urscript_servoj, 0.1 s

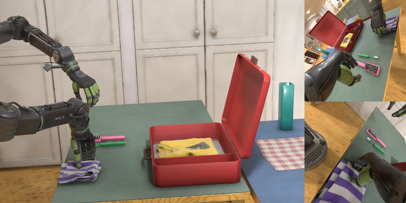R joints 62 28 -82 85 82 -62 -38, 456 -58 22, 0 -21 -98, 0 98 -21, 24, tips 15 26 125, 21 64 126, 4 65 125, -13 66 121, -28 70 110. L joints 104 71 -122 115 78 -30 6, 456 256 145, 8 -1 -100, -75 66 -6, 30, tips 15 -24 124, 21 -69 125, 4 -70 125, -12 -70 122, -28 -72 109. Torso joints 418. Base. Camera 677 -1596 672, 2 96 -28, 100 -4 -5
servoj([1.0866, 0.4964, -1.4392, 1.4880, 1.4259, -1.0756, -0.6636]) # right
rq_move(192) # right
set_thumb([0.015, 0.026, 0.125]) # right
set_index([0.021, 0.064, 0.126]) # right
set_middle([0.004, 0.065, 0.125]) # right
set_ring([-0.013, 0.066, 0.121]) # right
set_little([-0.028, 0.070, 0.110]) # right
servoj([1.8119, 1.2381, -2.1380, 2.0128, 1.3681, -0.5275, 0.1112]) # left
rq_move(175) # left
set_thumb([0.015, -0.024, 0.124]) # left
set_index([0.021, -0.069, 0.125]) # left
set_middle([0.004, -0.070, 0.125]) # left
set_ring([-0.012, -0.070, 0.122]) # left
set_little([-0.028, -0.072, 0.109]) # left
set_torso([0.418])
set_base([0.000, 0.000, 0.0000])

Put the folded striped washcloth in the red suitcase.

servoj([1.0793, 0.5057, -1.4343, 1.4934, 1.4272, -1.0625, -0.6737]) # right
rq_move(217) # right
set_thumb([0.015, 0.031, 0.125]) # right
set_index([0.021, 0.058, 0.126]) # right
set_middle([0.004, 0.060, 0.125]) # right
set_ring([-0.013, 0.061, 0.121]) # right
set_little([-0.028, 0.064, 0.110]) # right
rq_move(174) # left
set_index([0.021, -0.070, 0.125]) # left
set_middle([0.004, -0.070, 0.126]) # left
set_ring([-0.012, -0.070, 0.121]) # left
set_little([-0.027, -0.072, 0.109]) # left
